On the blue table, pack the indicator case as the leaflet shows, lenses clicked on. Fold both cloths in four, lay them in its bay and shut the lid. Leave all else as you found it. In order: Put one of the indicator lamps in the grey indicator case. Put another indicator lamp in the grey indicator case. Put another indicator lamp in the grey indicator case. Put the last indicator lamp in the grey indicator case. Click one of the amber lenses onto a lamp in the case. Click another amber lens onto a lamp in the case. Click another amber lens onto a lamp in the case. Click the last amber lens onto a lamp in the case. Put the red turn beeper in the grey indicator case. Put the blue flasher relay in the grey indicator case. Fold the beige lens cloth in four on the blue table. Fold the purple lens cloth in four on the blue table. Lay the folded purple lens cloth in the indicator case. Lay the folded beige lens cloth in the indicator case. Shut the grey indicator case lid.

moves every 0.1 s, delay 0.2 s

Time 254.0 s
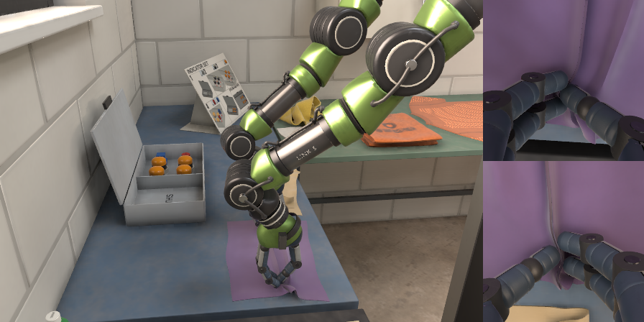C524 R518641472500600500400500493000t500489646i512505647m488506647e560525489 L521641418499600500600501507000t500506645i512495647m488497646e568527407

L503500499
hold
hold
hold
hold
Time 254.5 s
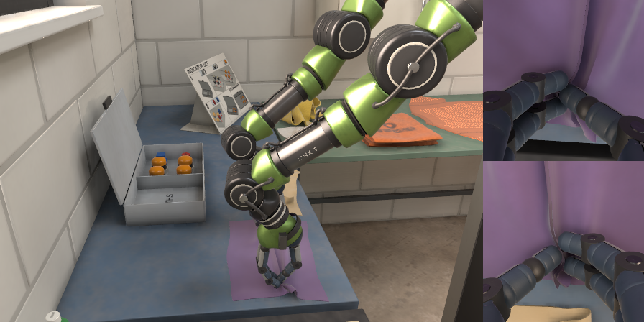C524 R518641472499600500400499493000t500490646i512504647m488506647e562527490 L521641418499600500600501507000t500506645i512495647m488497646e568527407

R502500501
hold
L503499499
hold
L503500500
R503499501
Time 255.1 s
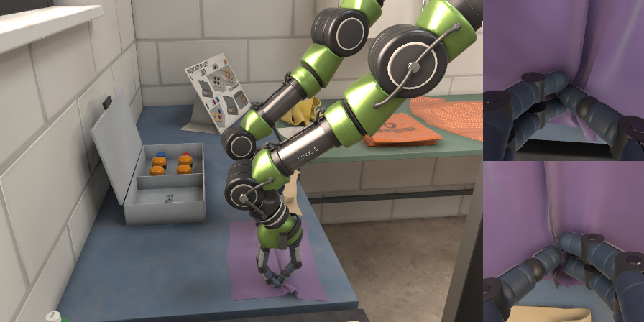C524 R518641472499600500400499493000t500490646i512505647m488506647e560525489 L521641417499600500600501507000t500506645i512495647m488497646e568527407

hold
hold
L503500499
hold
L503499499
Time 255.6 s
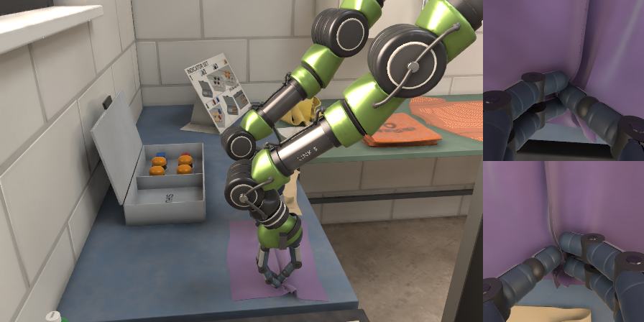C524 R518641472500600500400500493000t500490646i512505647m488506647e560525489 L521641418499600500600501507000t500506645i512495647m488497646e568527407

hold
hold
R503500501
L503500499
hold
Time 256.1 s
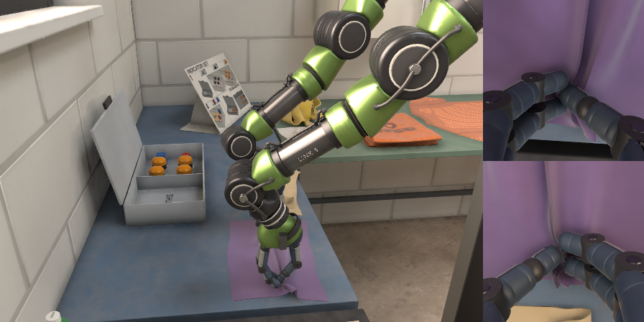C524 R518641472499600500400499493000t500490646i512505647m488506647e562527490 L521641417499600500600501507000t500506645i512495647m488497646e568527407

hold
hold
R503499501
hold
hold
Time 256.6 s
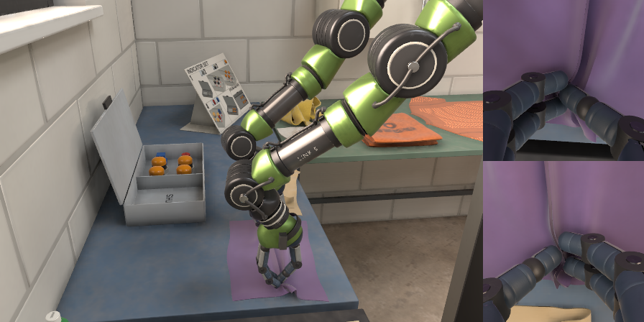C524 R518641472499600500400499493000t500490646i512505647m488506647e561526490 L521641417499600500600501507000t500506645i512495647m488497646e568527407

hold
hold
R501496501500500501500 L502496500499500501500
R502490501499500502500 L502491500499500502500
R502482501499500504500 L503482500499500504500
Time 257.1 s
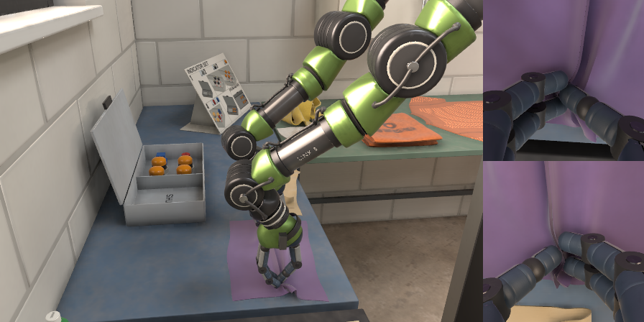C524 R518641472499600500400499493000t500490646i512504647m488506647e562527490 L521641417499600500600501507000t500506645i512495647m488497646e568526407

R503475501499500506500 L504475500500500506500
R503472500500500507500 L504472500500500507500
R502472500500500508500 L502472500499500508500
R499473500499500508500 L500473499499500508500
R497474500499500509500 L498474499499500509500
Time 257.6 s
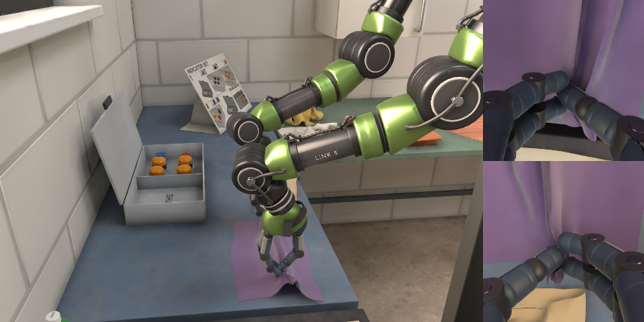C524 R519631472491600499401491493000t500492645i512504647m488505647e582541496 L522632418490600499599510507000t500505645i512495647m488497646e588540405

R497474500499500509500m500480489 L498474500499500509500
R498474500500500510500 L498473500499500510500
R498473500500500510500 L498473500499500510500
R497474500500500510500 L498474499499500510500
R495477500499500509500 L495477499499500509500
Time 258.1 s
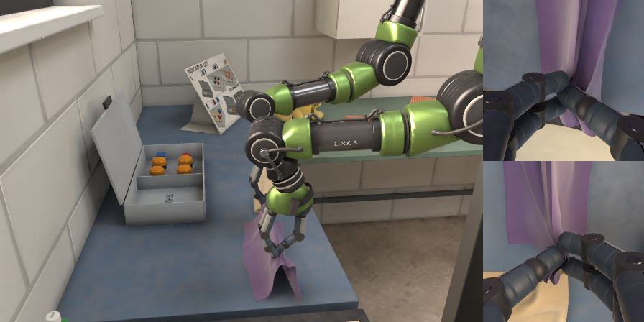C524 R517621472478598498403478493000t500492645i512504647m488505647e591545499 L520621418478598498597522507000t500505645i512496647m488497646e598544404

R491480500499500509500 L491480499499500509500
R487485500499500507500 L487485500500500507500
R483488499500500506500 L484488499500500506500
R480492499500500505500 L480492498500500505500
R478496498500500504500 L477495498499500504500
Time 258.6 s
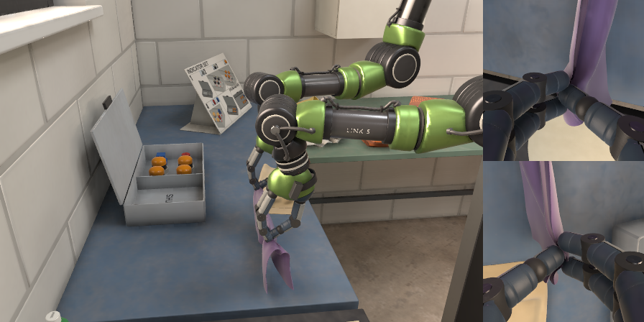C524 R513612471466594497406466493000t500492645i512504647m488505647e597546500 L516612417466594497594534507000t500505645i512496647m488497646e604546403

R476498498500500504500 L476498498499500504500
R476498498500500503500 L476498498
R478499499500500503500 L478499498500500503500
R481499499500500503500 L481498499500500503500
R486499499 L486499499500500503500
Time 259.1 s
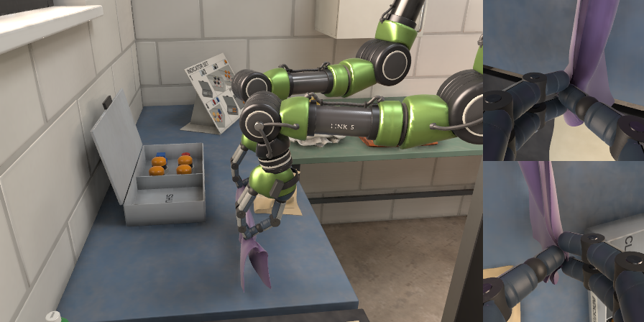C524 R501610471460592497408460493000t500492645i512504647m488505647e589544498 L504610416460592497591540507000t500505645i512496647m488497646e596544404

R491498500500500502500 L491499499
R496498500 L496499499
R499499500
hold
hold
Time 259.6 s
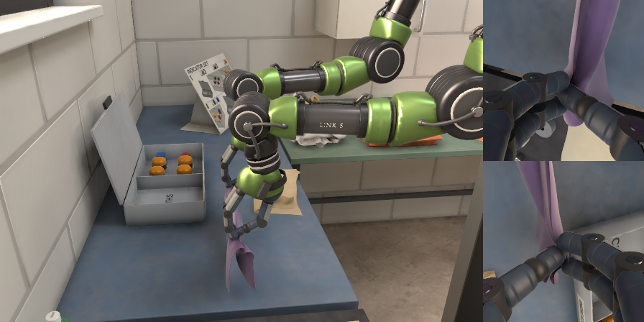C524 R497610470458591497409458493000t500492645i512504647m488505647e586543497 L500610416458591497590542507000t500505645i512496647m488497646e593542404

hold
hold
hold
hold
hold
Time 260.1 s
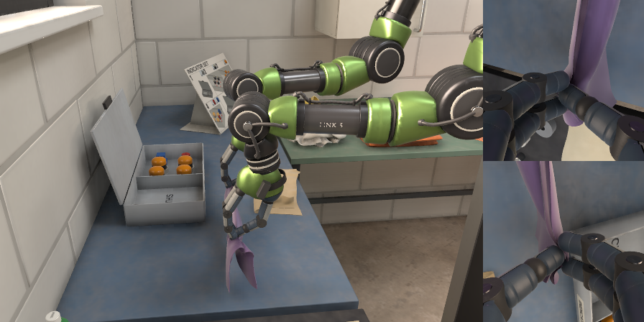C524 R496610470458591497409458493000t500492645i512504647m488505647e586542497 L500610416458591497590542507000t500505645i512496647m488497646e593542404

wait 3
R501502500499500504500 L501501500500500502500
R502506500499500508500 L501502500500500504500
R504510500499500513500 L502505500499500507500
R505512500499500517500 L503507500499500510500
R508513500499500518500 L503508500499500511500
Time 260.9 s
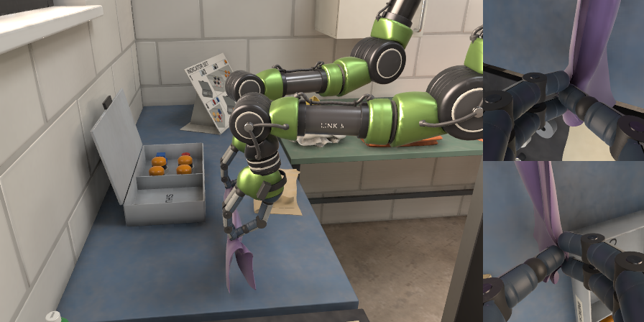C524 R496611470455589497411455494000t500492645i512504647m488505647e588543498 L500611416456590497590544507000t500505645i512496647m488497646e594543404

R512512501499500517500 L503507501500500512500
R516510501499500513500 L503508501500500512500
R520509502499500509500 L504509501499501511500
R523508502499500507500 L508508501499501510500
R524508502499500506500 L514508501499500510500
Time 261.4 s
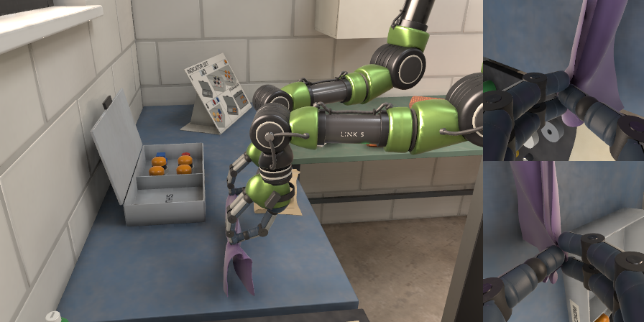C524 R500617470434575495425434495000t500492645i512504647m488505647e605548503 L500615416441581496581559506000t500505645i512496646m488497646e604546403

R525507502500500506500 L521508501500500509500
R525507502500500507500 L526508501500500508500
R524509502500500506500 L529508501500500508500
R522512502 L529509502499500508500
R520513501500500502500 L528511502499500507500
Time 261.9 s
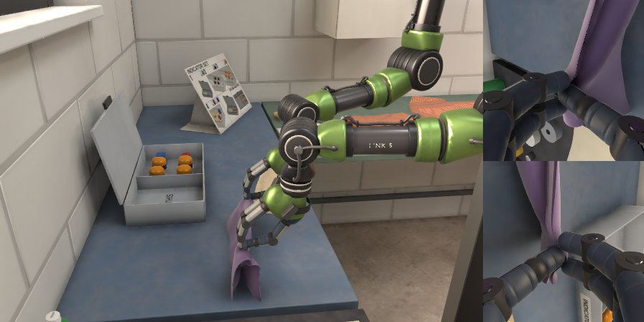C524 R510620471427568495432427495000t500492645i512504647m488505647e617550507 L507618417431572496572569505000t500505645i512496646m488497646e618549401

R519515501500500502500 L526513502500500505500
R519516501 L525516501500500503500
R519516502 L524518501500500502500
R519515502499500501500 L523519501500500502500
R520515502 L523519502500500502500
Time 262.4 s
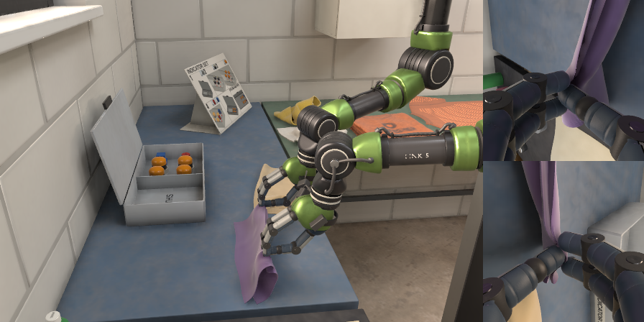C524 R519627471425566495434425495000t500492645i512504647m488505647e623550510 L519624418425566495566575505000t500505645i512496646m488497646e630550399

R519515501500500502500 L523519502
R520515501 L523518502500500502500
R521513502500499501500 L524517501
R521510502 L525515501
R520507501 L524511501
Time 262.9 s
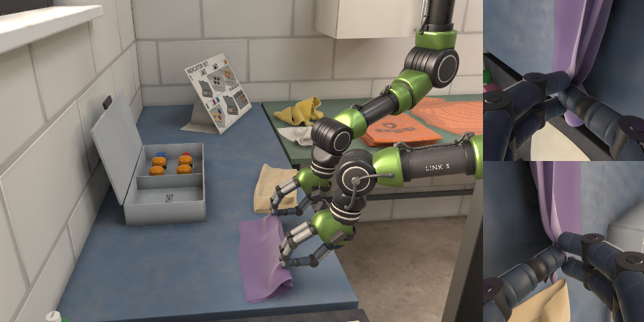C524 R527634472424564495436423495000t500492645i512504647m488505647e628550513 L529633418424564495564576505000t500505645i512496646m488497646e637550396

R518505501 L522507502
R514503501 L517504502
R511503501 L512503501
hold
L504501500
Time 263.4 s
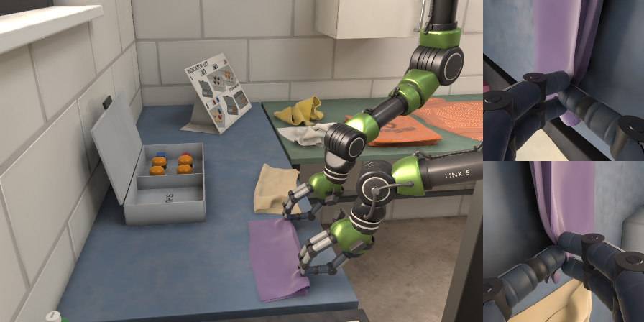C524 R534637473424564494436423495000t500492645i512504647m488505647e631549516 L537637419423564495564577505000t500505645i512496646m488497646e641549394

hold
hold
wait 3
L500500500
hold
hold
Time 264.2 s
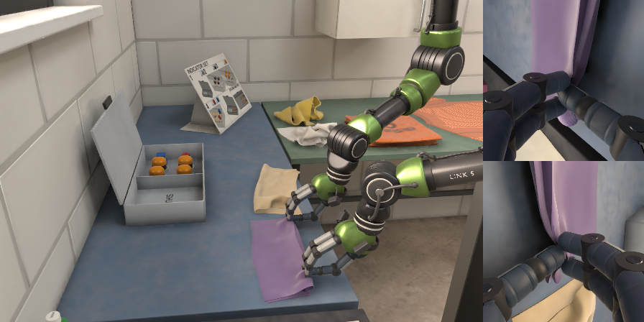C524 R536637473424564494436423495000t500492645i512504647m488505647e632549516 L539637419423564495564577505000t500505645i512496646m488497646e642549394

hold
Rt500525485i500480489 Lt500474484i500519489
Rt500517491i500488493m500488493 Lt500483489i500512493m500511493
Rt500502498i500502498m500502498 Lt500500497i500497498m500497498
Rt500490500i500512500m500512500 Lt500513500i500487500m500486500
Rt500488501i500513500m500513500 Lt500515501i500486501m500485501
Rt500488502i500512501m500512501 Lt500515502i500487502m500486502
Rt500495501i500506501m500506501 Lt500506501i500494501m500494501
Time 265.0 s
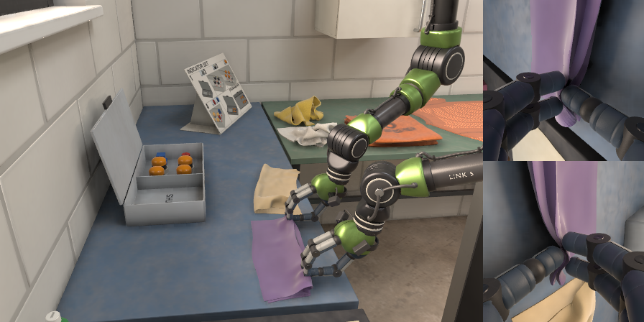C524 R536637473424564494436423495010t500486645i512513646m488513646e632549516 L539637419423564495564577505010t500514645i512487646m488487646e642549394

R501500500i500502500m500502500 Lt500501500i500498500m500499500
Lm500501500
Rm500499500 Li500501500
hold
R504499500 L505499500
R507498500500501499500 L509498500500500499500
R513498501 L515497501500500498500
R517497501500500498500 L518496501500500497500
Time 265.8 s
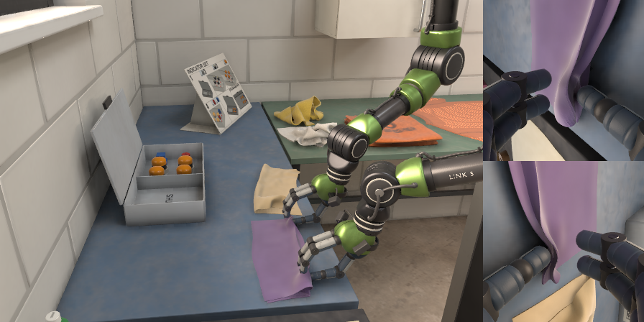C524 R536637473424564494436423495021t500481646i512518646m488518647e633549517 L539637419423564495564577505020t500520645i512482647m488482646e643549393

R518495501500500497500 L519493501500500496500
R516493501501500496500 L517491501500500495500
R513490501501500494500 L512488502500500493500
R510487500501500492500 L508487501501500492500
R507485500500500492500 L506486501501500493500
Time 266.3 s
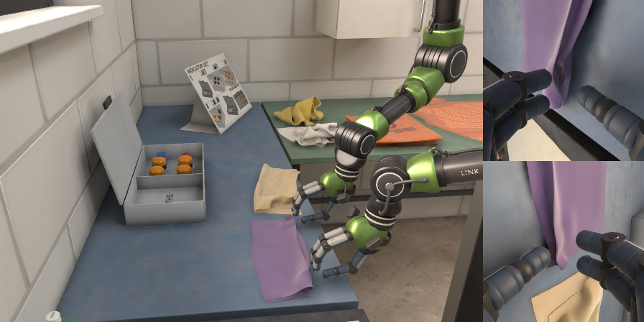C524 R543635473427568495432426495020t500481646i512518646m488518647e636548520 L547635419427569495568573505020t500520645i512482647m488482646e648548391

R506486500500500492500 L505488500501500494500
R505489501500500494500 L504490500500500495500
R504492501501500496500 L503493500500500496500
hold
R501498500500500499500
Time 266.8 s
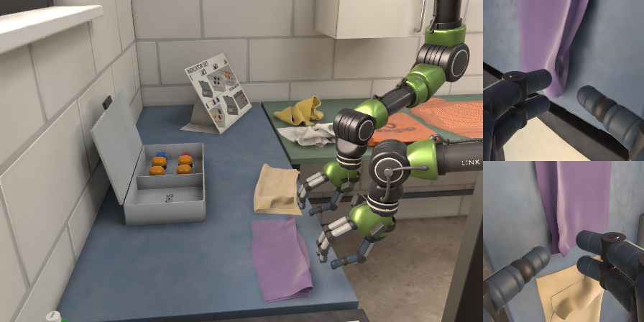C524 R546630473435575495425434495020t500481646i512518646m488518647e637548520 L549630419435576496575565506020t500520645i512482647m488482646e648548391

L500499500
hold
hold
R499496503499503499500t500496500i500504500m500505500 L498497502502497499500t500504500i500495500m500496500
R497492507497506497500t500488500i500512500m500513500 L496493504504495498500t500512500i500487500m500487500
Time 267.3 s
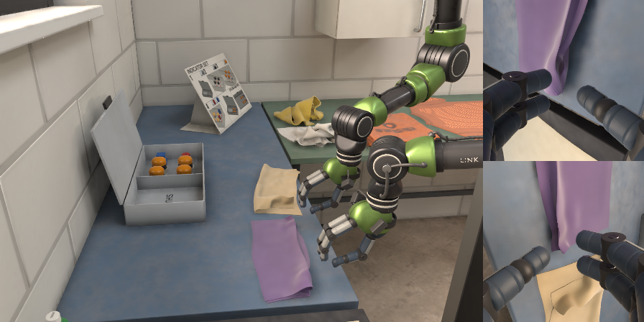C524 R546629473436576496424436495020t500481646i512518646m488518647e637548520 L549629419436577496576564506020t500520645i512482647m488482646e648548392

R494488512494510494500t500486500i500514500m500515500 L492489506506491496500t500514500i500485500m500486500
R492485516492514493500m500511500 L489486507508488494500m500489500
R490482518490516492500 L487484509509486493500
R490482519490516492500 L486482509510485493500
R490481519490516491500 L487482509510485493500
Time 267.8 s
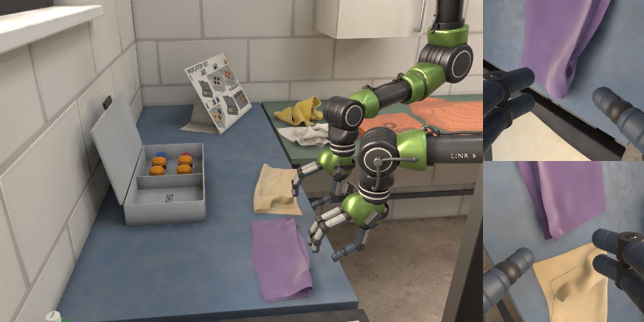C524 R544625478441581498420441510048t500467646i512532647m488532647e638548518 L546625422441580495578559520048t500533646i512468647m488469647e645548393

R490482519491516491500 L487483509510485493500
R490481519491516491500 L487483509510485494500
R491482519491516492500 L487483509510485494500
R491483519491517492500 L488483509510486494500
R492486520492517492500 L488485508510486493500
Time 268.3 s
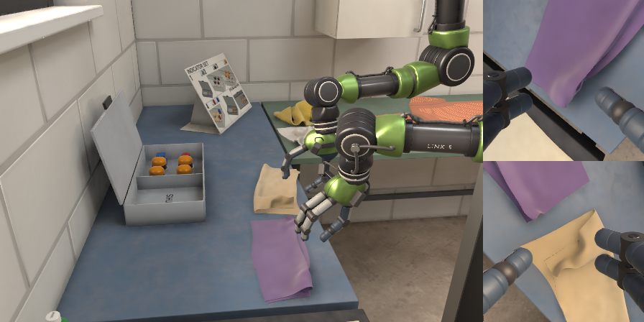C524 R540617486452588498419456538050t500466646i512533646m488533647e636549513 L540618426451587495576546546050t500534645i512467647m488467647e637550396

R493488519494518492500 L489487509508485493500
R494490519495518493500 L490489509506484493500
R495492519496519493500 L492491510505483493500
R495494519497519493500 L493492510505483493500
R495494519497519493500 L493493510505483493500
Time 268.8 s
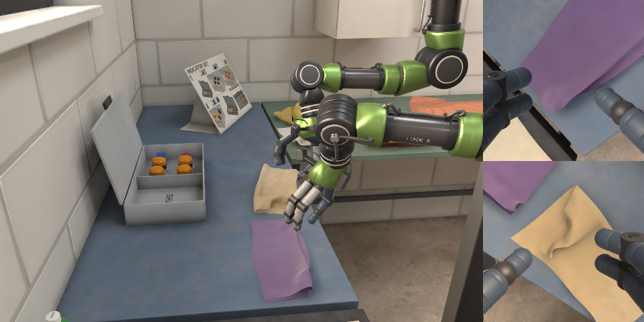C524 R536612495462593500428471563050t500466646i512533646m488533647e631549509 L535612430461592495566531568050t500534645i512467647m488467647e629550399

R495494519497519493500 L492493509504483494500
R495494519496519493500 L493494509504483494500
R495494519496519493500 L493494510504483493500
R496494519497519493500 L493494510505483493500
R495494519497519494500 L493493510505483493500
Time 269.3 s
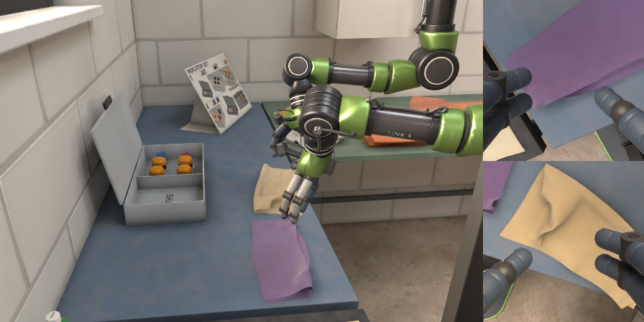C524 R534609504475597504449483585050t500466646i512533646m488533647e625550509 L532609434474596493547519586050t500534645i512467647m488467647e621550401

R495494519497519494500 L493494509505483493500
R495494519496519493500 L493494509504483493500
R495494519496519493500 L493494509504483494500
R495494519497519493500 L493494509504483494500
R495494519497519493500 L493493509505483494500
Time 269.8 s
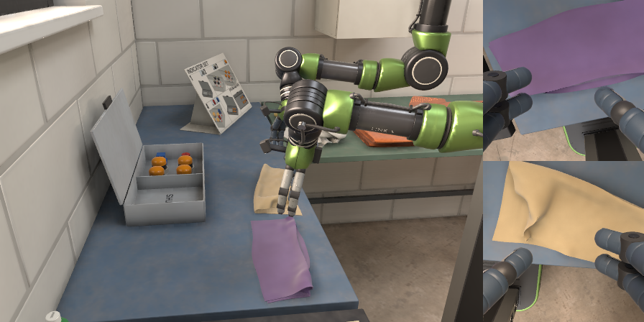C524 R531607512485599504472492596050t500466646i512533646m488533647e620550509 L529607438486599494526510596050t500534645i512467647m488467647e616549402

R495494519497519493500 L493493509505483493500
R496494517497517494500 L494494508504485494500
R497495515497515495500 L495495507503487495500
R498496511498511496500 L497497505503490496500
R499497508499508497500 L498497503502493497500
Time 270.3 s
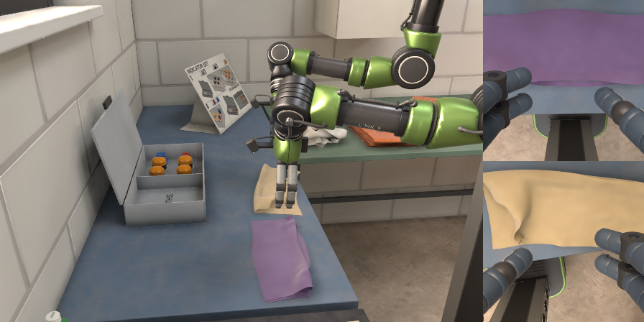C524 R529605521497600501502499600050t500466646i512533646m488533647e613550511 L525605443497600498500502600050t500534645i512467647m488467647e610548404

L499498501
hold
hold
hold
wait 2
R501499499
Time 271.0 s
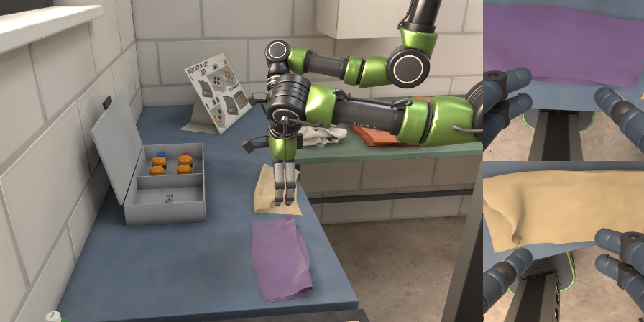C524 R529604523500600500509500600050t500466646i512533646m488533647e612549512 L524604444500600500494500600050t500534645i512467647m488467647e609548404

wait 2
R501501499 L501501499
R501506499e499507500 L501506499e500507500
R501514499e499515500 L501514500e500515500
R501522499e499522500 L501522500e500522500
R501528500e499525500 L501529500e500524500
R501530500e499525500 L501530500e499525500
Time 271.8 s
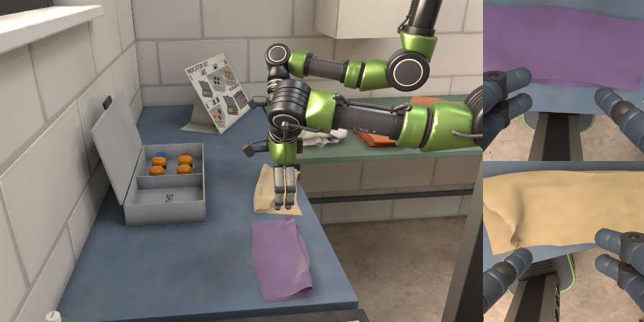C524 R529607523500600500509500600050t500466646i512533646m488533647e612552512 L524607444500600500494500600050t500534645i512467647m488467647e609550404

R501527500e499525500 L501527499e500525500
R501524499e499525500 L501524499e500525500
R501524499e499525500 L501524499e500525500
R501524499e499525500 L501524500e500525500
R501524500e499525500 L501524500e499525500
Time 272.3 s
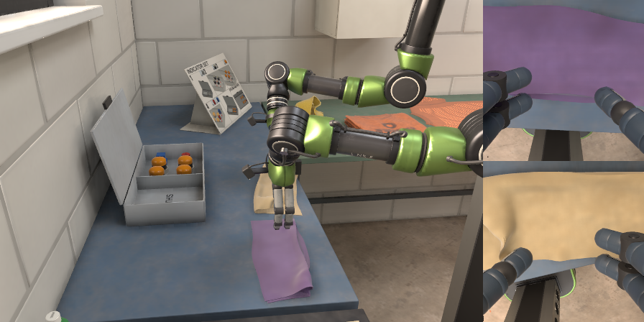C524 R528620523500600500509500600050t500466646i512533646m488533647e612563512 L524620444500600500494500600050t500534645i512467647m488467647e609561404

R501524500e499525500 L501524500e500525500
R501524500e499525500 L501524499e500525500
R501522499e500525500 L501522499e500525500
R501515499e499523500 L501515499e500523500
R501507499 L501507500
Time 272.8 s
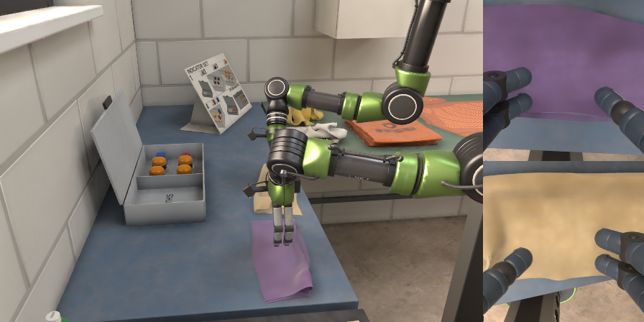C524 R529631523500600500509500600050t500466646i512533646m488533647e612574512 L524631444500600500494500600050t500534645i512467647m488467647e609572404

hold
hold
hold
hold
R501502500500501500500 L501502499
R502504501 L502504499
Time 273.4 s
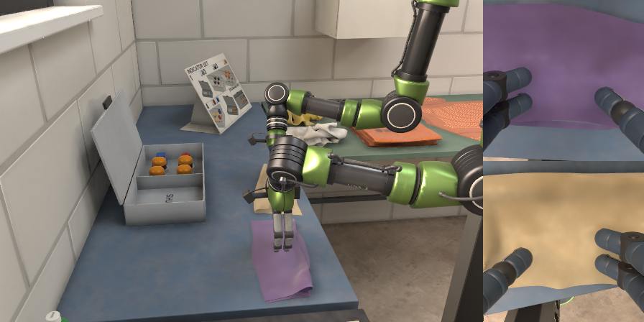C524 R529634523500600500509500600050t500466646i512533646m488533647e612580512 L524634444500600500494500600050t500534645i512467647m488467647e609578404

R503507501499502500500 L503507500501499500500
R504509501499502501500 L504509500
R504510501 L503510500
R503510501500501500500 L503510500
R501509501 L502510500
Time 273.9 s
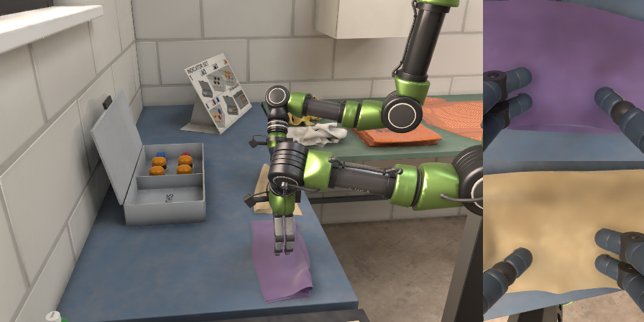C524 R529637523500600499511501599050t500466646i512533646m488533647e613580512 L525637444500600500493500600050t500534645i512467647m488467647e610578404

R501508501 L501509500
R501506500 L501506499
R501504500 L501504499
hold
hold
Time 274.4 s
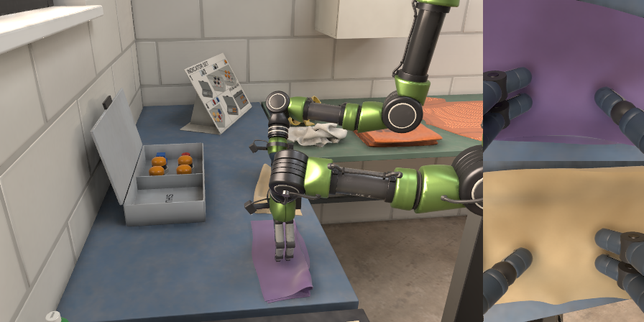C524 R530640524500600499512500599050t500466646i512533646m488533647e613580512 L525641444500600500493500600050t500534645i512467647m488467647e610578404

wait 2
R501501499 L500501500
L500502500
R501502499 L501503500
R501502499 L501503500
R501503500 Li500501500
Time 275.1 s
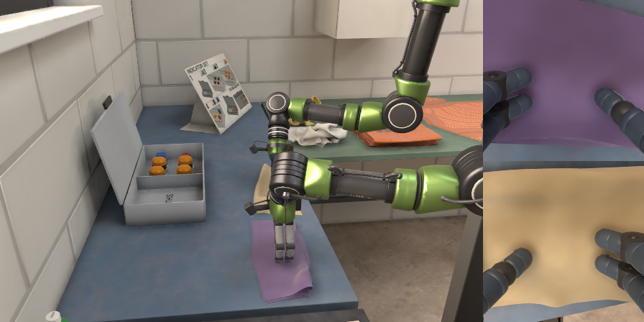C524 R530641524500600500512500599050t500466646i512533646m488533647e613580512 L525641444500600500493500600050t500534645i512467647m488467647e610578404

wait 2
R501502499 L501503500
hold
Lm500499500
Ri500500501
hold
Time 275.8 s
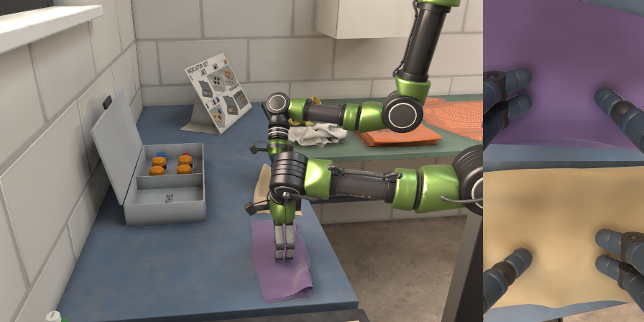C524 R530641524500600500512500599050t500466646i512533647m488533646e612580512 L525641444500600500493500600050t500534645i512467646m488467646e610578404

hold
Rt500505500i500495500m500495500 Lt500495500i500505500m500504500
hold
Rt500505500i500495500 Lm500504500
Rt500505500i500495500m500495500 Lt500495500i500505500m500504500
Rt500505500i500495500m500495500 L502503499500500500500t500495500m500504500
R502503500t500505500i500495500 Lt500495500i500505500m500504500
Rt500505500i500495500m500495500 Lt500495500i500504500m500504500
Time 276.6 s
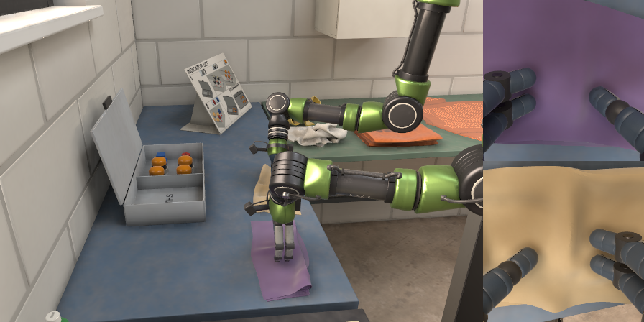C524 R529641524500600500512500599040t500471646i512528647m488528646e612580512 L525641444500600500493500600041t500529645i512471646m488471646e609578404

Rt500505500i500495500m500495500 Lt500495500i500504500m500504500
Rt500505500i500495500 Lt500495500i500504500m500504500
Rt500505500i500495500m500496500 Lt500496500i500504500m500504500
Rt500505500i500496500m500496500 Lt500496500i500504500
R501502500t500505500i500496500m500496500 Lt500496501i500504501m500504501
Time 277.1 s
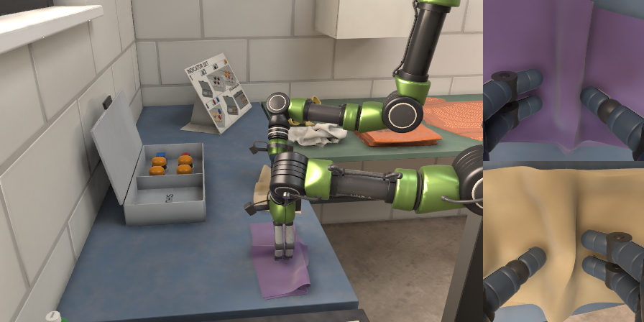C524 R530641524500600500512500599025t500479645i512521646m488521646e613580512 L525642444500600500493500600027t500521645i512477646m488477646e610578404

Rt500504500i500496500m500496500 Lt500496501i500504501
Rt500504500i500496500m500496500 Lt500496500i500504500m500504500
R501503499t500504500i500496500m500496500 Lt500494500i500505500m500505500
Rt500504500i500496500m500496500 Lt500494500i500505500m500505500
Rt500504500i500496500m500496500 Li500505500
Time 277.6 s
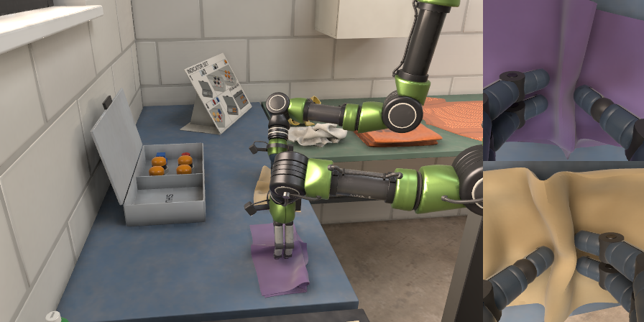C524 R529641524500600499512501599014t500485645i512516646m488516646e612580512 L525641444499600500493500600017t500516645i512482647m488482646e610578404

R502502500t500504501i500496501m500496501 L502503499t500495500i500505500m500505500
Rt500504501i500496501m500496501 Lt500499500i500505500m500505500
R502503500t500504500i500496500m500496500 L502503499i500505500m500505500
Rt500506500i500494500m500494500 Li500505500m500505500
Rt500502500i500494500m500494500 Li500506500m500505500
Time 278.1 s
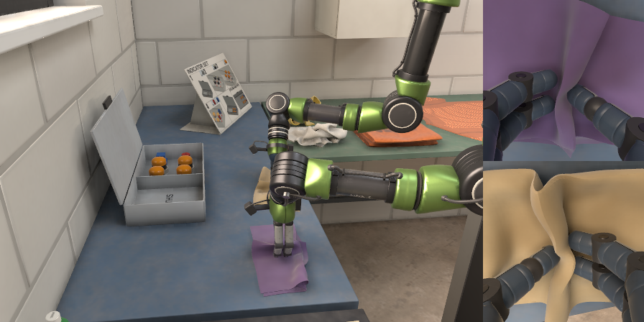C524 R529641524500600499512501599005t500489646i512512647m488512647e612580512 L525641444499600501493499600008t500512646i512487647m488487647e610578404

R502503500 Li500506500m500505500
R502503500t500501499i500498499m500493499 Li500506500m500506500
Rt500509496i500494497m500493497 Li500506500m500506500
Rt500519491i500486493m500487493 Li500507499m500506499
R502502499t500527485i500480490m500480489 Lm500507499
